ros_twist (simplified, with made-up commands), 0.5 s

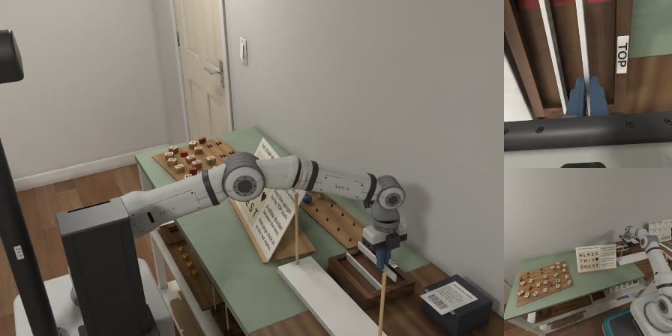R -180 -705 72, 0 0 -100, -2 -100 0, 5. Base. Camera -1092 55 978, 82 -35 -46, -42 -91 -5

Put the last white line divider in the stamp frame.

twist: {linear: {x: 0.000, y: -0.003, z: -0.018}, angular: {x: 0.01, y: 0.01, z: -0.02}}
gripper: {position: 0.000}
cmd_vel: {linear: {x: 0.000, y: 0.000}, angular: {z: 0.000}}
